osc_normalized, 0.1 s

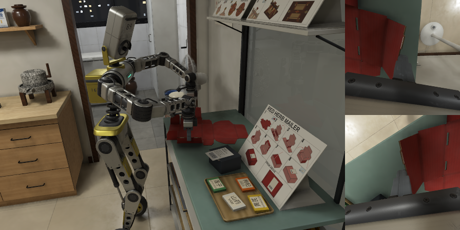R 453 -211 78, 0 0 -100, 1 100 0, 0. L 455 254 78, 0 0 -100, 0 100 0, 0. Base. Camera 511 -1474 754, -10 92 -39, 99 9 -6

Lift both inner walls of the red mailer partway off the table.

[0.005, 0.085, 0.062, 0.000, 0.000, 0.000, 0.99, -0.001, -0.084, 0.059, 0.000, 0.000, 0.000, 1.00, 0.000, 0.000, 0.000]
